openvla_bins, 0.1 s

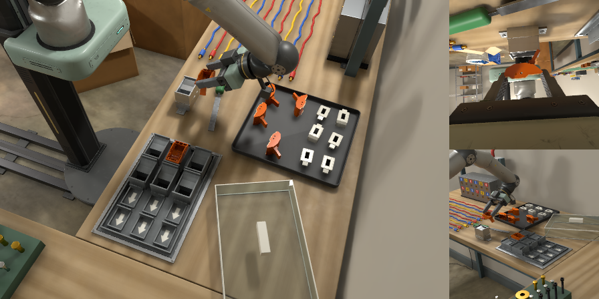R -48 -196 983, -80 5 60, -35 76 -54, 61. Base. Camera 814, 2 -57 -82

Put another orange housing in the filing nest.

117 124 130 128 128 128 133 128 128 128
